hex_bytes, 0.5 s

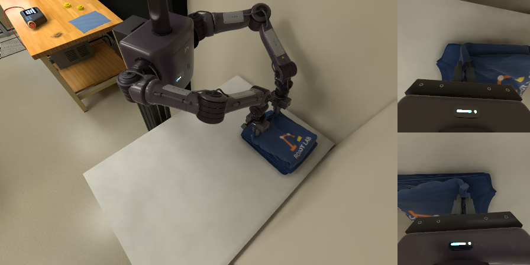R 314 854 546, 20 98 -1, -65 14 75, 7. L 454 852 690, 16 99 -5, 65 -14 -75, 8. Base. Camera 942, 0 84 54, 100 0 0

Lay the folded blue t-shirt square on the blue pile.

80384986180E82A7F7F3B7F67C08708057E17FBF4C800800800
